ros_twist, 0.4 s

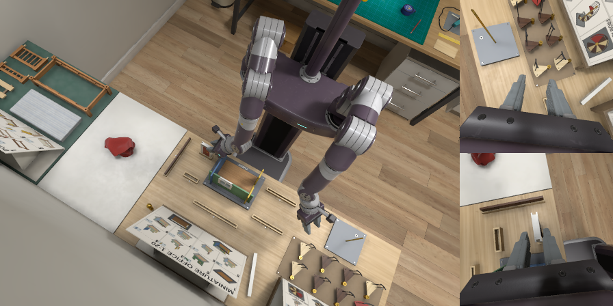R 334 -224 147, 0 -56 -83, -100 0 0, 26. L 449 301 214, 25 49 -83, 89 -46 -1, 39. Base. Camera 785 0 1329, -37 -11 -92, -49 87 9

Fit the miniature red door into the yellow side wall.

right_twist: {linear: {x: -0.001, y: -0.030, z: -0.041}, angular: {x: 0.01, y: 0.00, z: 0.00}}
right_gripper: {position: 0.026}
left_twist: {linear: {x: 0.000, y: 0.000, z: 0.000}, angular: {x: 0.00, y: 0.00, z: 0.00}}
left_gripper: {position: 0.039}
cmd_vel: {linear: {x: 0.000, y: 0.000}, angular: {z: 0.000}}
